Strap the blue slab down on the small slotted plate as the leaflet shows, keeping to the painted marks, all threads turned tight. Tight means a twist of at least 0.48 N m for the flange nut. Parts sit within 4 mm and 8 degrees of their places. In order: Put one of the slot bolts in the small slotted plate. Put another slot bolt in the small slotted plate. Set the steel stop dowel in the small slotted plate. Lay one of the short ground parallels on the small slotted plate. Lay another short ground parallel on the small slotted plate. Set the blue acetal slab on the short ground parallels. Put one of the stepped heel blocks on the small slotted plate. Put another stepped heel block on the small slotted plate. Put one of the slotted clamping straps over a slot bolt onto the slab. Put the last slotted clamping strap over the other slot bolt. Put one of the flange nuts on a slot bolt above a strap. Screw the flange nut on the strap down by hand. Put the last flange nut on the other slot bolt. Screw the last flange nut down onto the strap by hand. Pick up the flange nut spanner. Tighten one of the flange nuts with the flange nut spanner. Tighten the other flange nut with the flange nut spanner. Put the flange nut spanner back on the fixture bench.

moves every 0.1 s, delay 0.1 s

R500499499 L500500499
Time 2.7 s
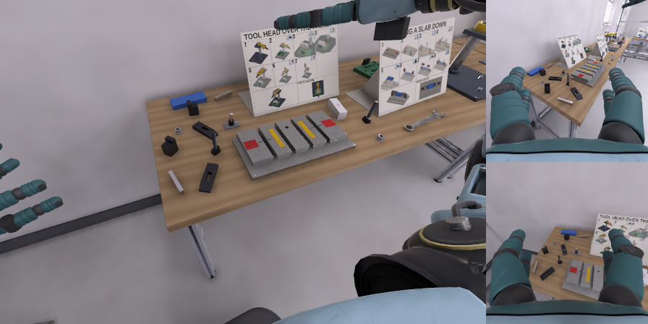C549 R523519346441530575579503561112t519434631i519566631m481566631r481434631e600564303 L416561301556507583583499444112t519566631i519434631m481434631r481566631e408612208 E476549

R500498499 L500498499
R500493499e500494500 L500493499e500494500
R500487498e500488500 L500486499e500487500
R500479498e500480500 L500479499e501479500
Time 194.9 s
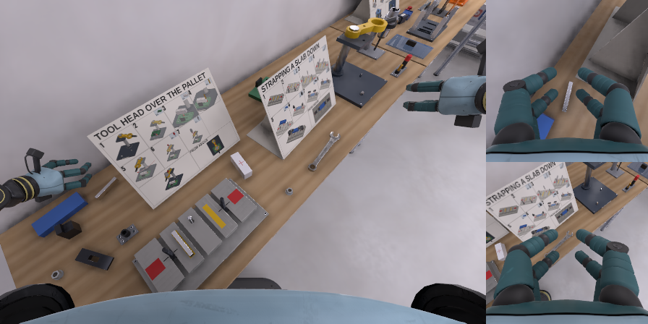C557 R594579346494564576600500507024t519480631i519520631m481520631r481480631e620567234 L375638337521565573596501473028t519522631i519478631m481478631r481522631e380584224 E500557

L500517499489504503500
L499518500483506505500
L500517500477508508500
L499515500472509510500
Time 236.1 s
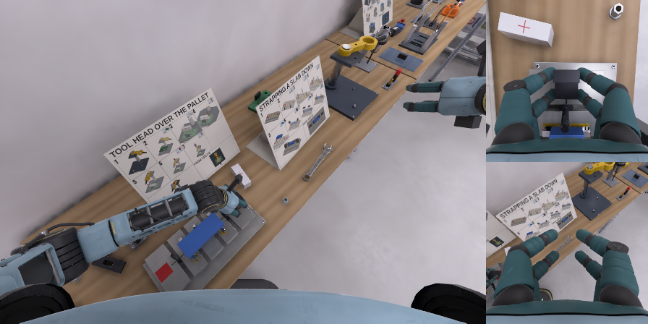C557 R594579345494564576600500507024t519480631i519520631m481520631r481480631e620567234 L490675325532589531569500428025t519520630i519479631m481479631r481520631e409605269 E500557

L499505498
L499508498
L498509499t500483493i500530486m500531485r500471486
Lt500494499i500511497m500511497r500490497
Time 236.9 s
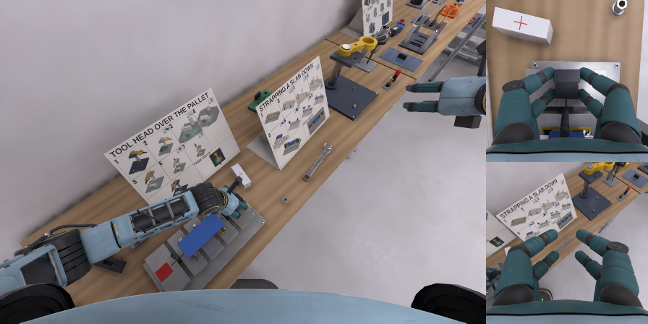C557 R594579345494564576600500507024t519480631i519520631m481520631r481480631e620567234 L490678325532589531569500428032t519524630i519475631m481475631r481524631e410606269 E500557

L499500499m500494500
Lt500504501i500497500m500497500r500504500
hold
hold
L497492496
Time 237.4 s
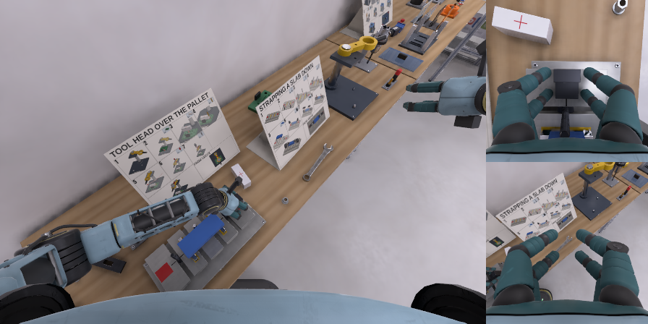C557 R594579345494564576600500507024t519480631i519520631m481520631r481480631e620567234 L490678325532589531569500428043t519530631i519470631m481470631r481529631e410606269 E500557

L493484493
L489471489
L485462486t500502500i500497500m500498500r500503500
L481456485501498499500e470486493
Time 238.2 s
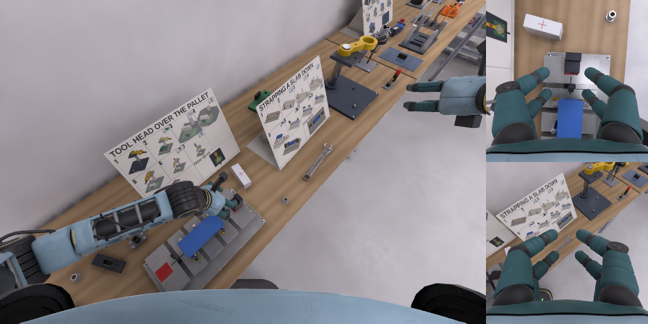C557 R594579345494564576600500507024t519480631i519520631m481520631r481480631e620567234 L477658321532586540576502435047t519532631i519468631m481469631r481532631e393598262 E500557

L431498522519473489500e469482458
L433502523519473489500e478487459
L440503521518476490500e487493463
L452503516514480492500
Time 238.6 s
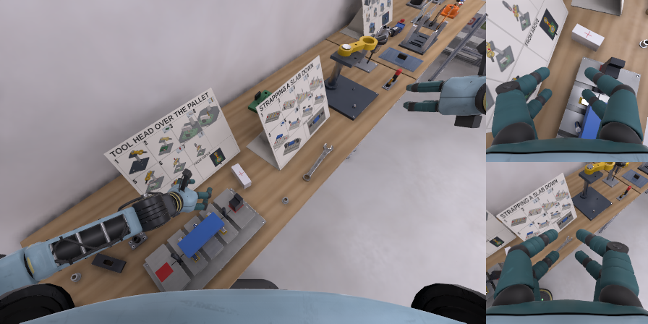C557 R594579345494564576600500507024t519480631i519520631m481520631r481480631e620567234 L456658329527572564592501460047t519532631i519468631m481468631r481532631e384593249 E500557

L465502512511485495500
L478501507507491497500
L489501503
hold
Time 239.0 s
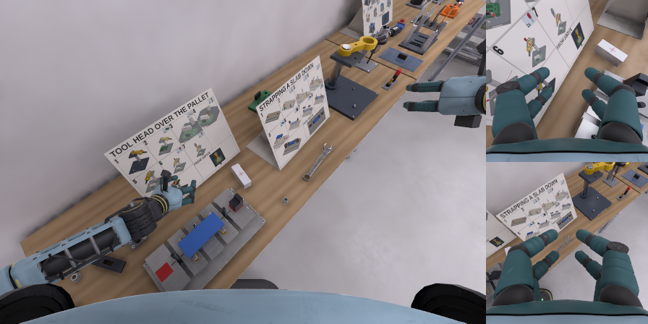C557 R594579345494564576600500507024t519480631i519520631m481520631r481480631e620567234 L447658333522565573596500472047t519532631i519468631m481468631r481532631e384593244 E500557

L499500499501499500500
hold
hold
hold
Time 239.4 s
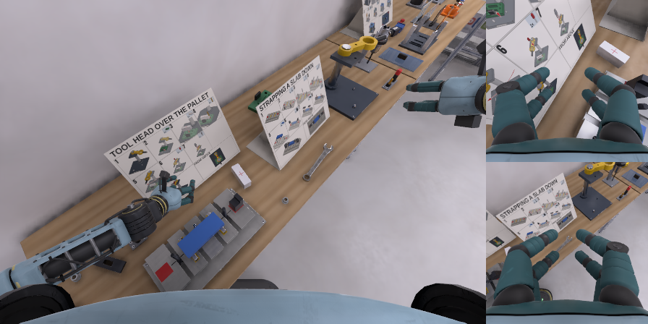C557 R594579345494564576600500507024t519480631i519520631m481520631r481480631e620567234 L447659333521564574596500473047t519532631i519468631m481468631r481532631e384594243 E500557

B499499504
B496497515
B492494532
B489492548
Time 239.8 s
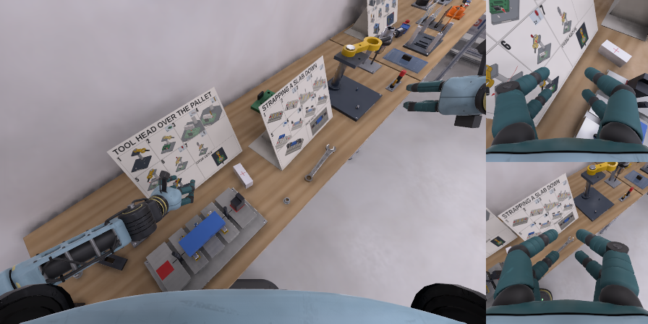C557 R594579345494564576600500507024t519480631i519520631m481520631r481480631e620567233 L447659333521564574596500473047t519532631i519468631m481468631r481532631e384594242 E500557

B486489560
B484487568
B482486572
B483487571
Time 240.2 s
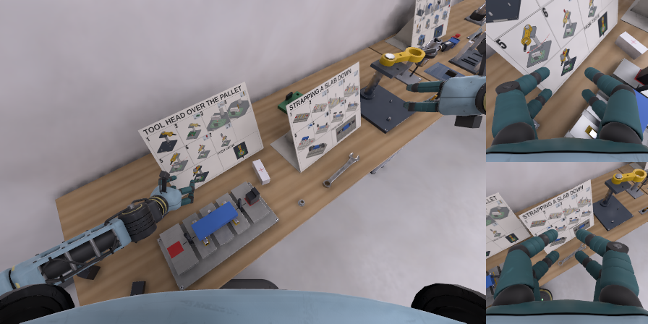C557 R594579345494564576600500507024t519480631i519520631m481520631r481480631e620567234 L447659333521564574596500473047t519532631i519468631m481468631r481532631e384594243 E500557

L500500500 B485488565
B487490554
B490493540
B494496524
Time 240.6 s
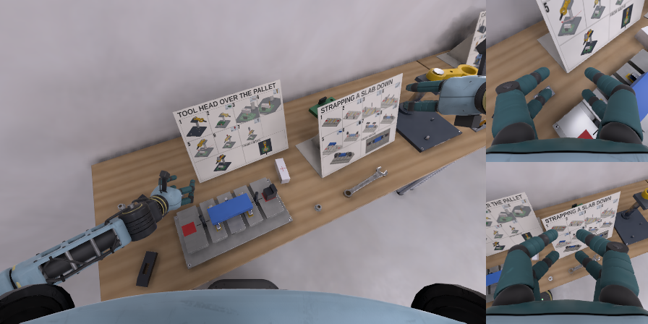C557 R594579346494564576600500507024t519480631i519520631m481520631r481480631e620567235 L447659333521564574596500473047t519532631i519468631m481468631r481532631e384594244 E500557

hold
hold
hold
hold
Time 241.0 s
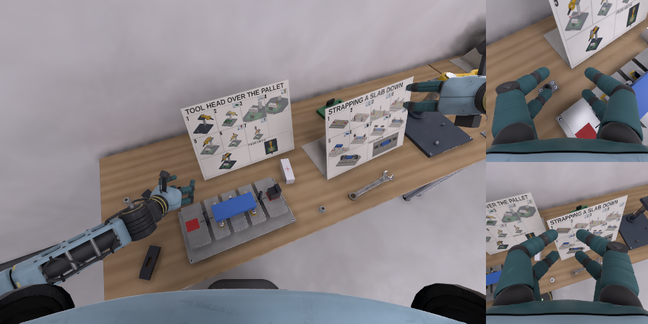C557 R594579346494564576600500507024t519480631i519520631m481520631r481480631e620567234 L447659333521564574596500473047t519532631i519468631m481468631r481532631e384594243 E500557

hold
hold
L492500496498501501500e497496497
L484501493496502501500e492490495
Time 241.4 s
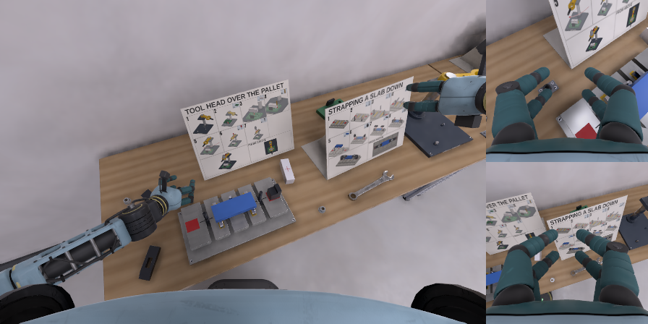C557 R594579345494564576600500507024t519480631i519520631m481520631r481480631e620567234 L446659333521564574596500473047t519532631i519468631m481468631r481532631e384594243 E500557

L471503487493503503500e482477497
L459504482491504504500
L446505476488505505500
L436506473485506506500
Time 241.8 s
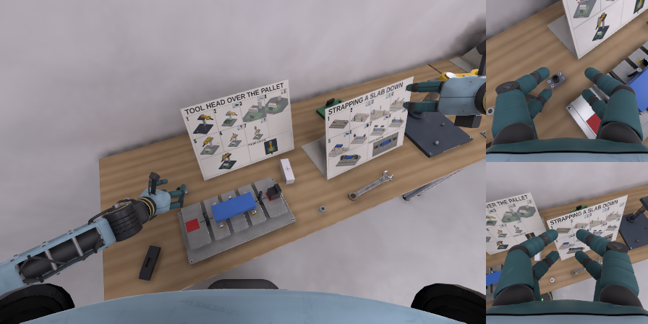C557 R594579345494564576600500507024t519480631i519520631m481520631r481480631e620567234 L435660328521572567595501468047t519532631i519468631m481468631r481532631e377584242 E500557

L430506470483507507500
L427507469482507507500
L426506469482507507500
L426506469482507507500
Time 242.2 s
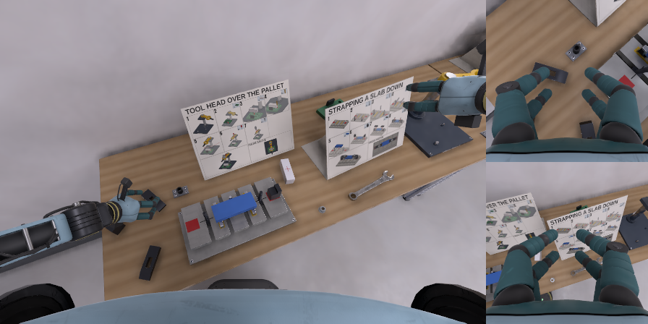C557 R594579345494564576600500507024t519480631i519520631m481520631r481480631e620567234 L412663318520584550592502461047t519532631i519468631m481468631r481532631e369564246 E500557

L426506469483507507500
L428507470483507507500
L436510473485506507500
L448514479487506505500
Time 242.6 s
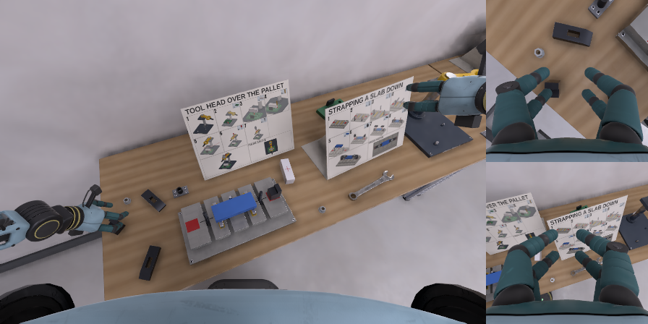C557 R594579345494564576600500507024t519480631i519520631m481520631r481480631e620567234 L389666309516593532589501453047t519532631i519468631m481468631r481532631e368553246 E500557

L466519488491504504500
L482520495
L494515499
hold
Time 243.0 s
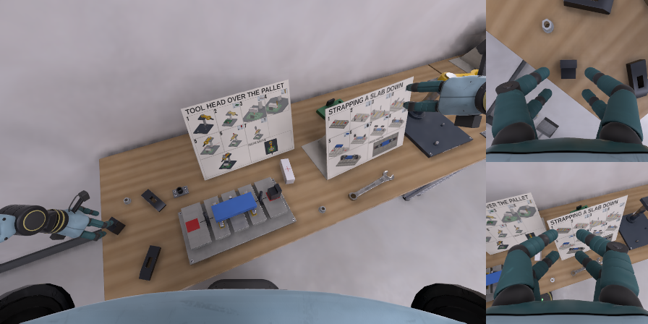C557 R594579345494564576600500507024t519480631i519520631m481520631r481480631e620567234 L380672306514596525587500450047t519532631i519468631m481468631r481532631e368558246 E500557

hold
hold
hold
L502506500500499500500
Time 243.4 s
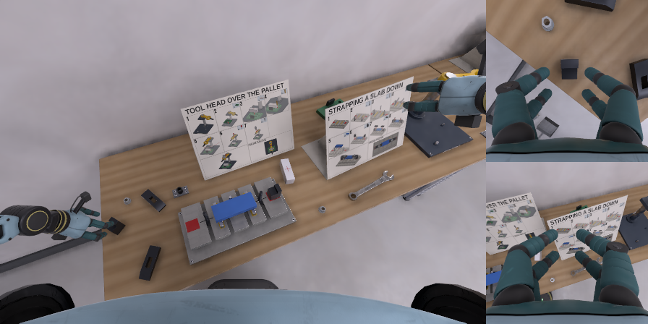C557 R594579345494564576600500507024t519480631i519520631m481520631r481480631e620567234 L380672306513596524587500450047t519532631i519468631m481468631r481532631e368559246 E500557

L504512501
L506521502499498500500
L506526503
L505528504
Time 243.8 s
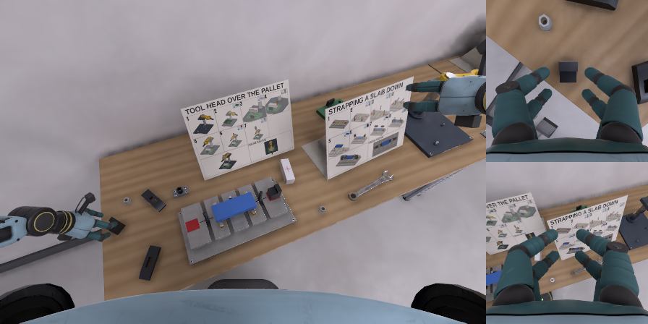C557 R594579345494564576600500507024t519480631i519520631m481520631r481480631e620567234 L382678307513596524588500452047t519532631i519468631m481468631r481532631e370565247 E500557

L504526505500499500500
L504522504
L503516503
L502510501
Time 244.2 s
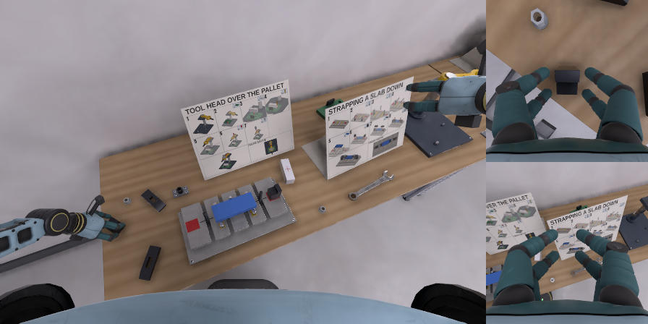C557 R594579345494564576600500507024t519480631i519520631m481520631r481480631e620567234 L383686309514596524588499452047t519532631i519468631m481468631r481532631e372573247 E500557

hold
hold
Lt500495500i500505500m500505500r500495500
hold
